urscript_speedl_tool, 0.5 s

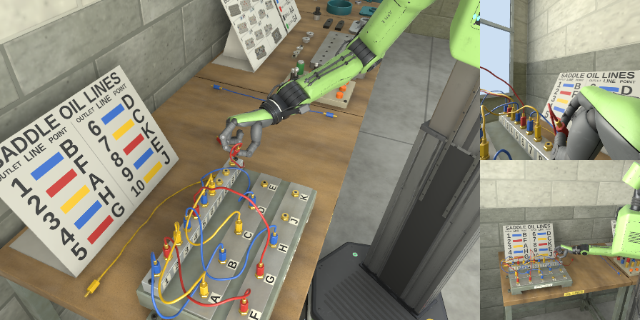R -2 567 667, -31 68 -66, -88 -47 -6, 1, tips 17 35 105, 19 57 107, 7 45 62, -10 44 55. Base. Camera 706, 2 65 76, 100 -3 0

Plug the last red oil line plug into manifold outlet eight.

speedl(in_tool([0.016, 0.043, 0.070, 0.05, 0.14, 0.99]), a=5)
rq_move(255)
set_thumb([-0.003, -0.018, 0.012])
set_index([-0.004, 0.016, 0.012])
set_middle([0.000, 0.000, 0.000])
set_ring([0.000, 0.000, 0.000])
set_base([0.000, 0.000, 0.000])
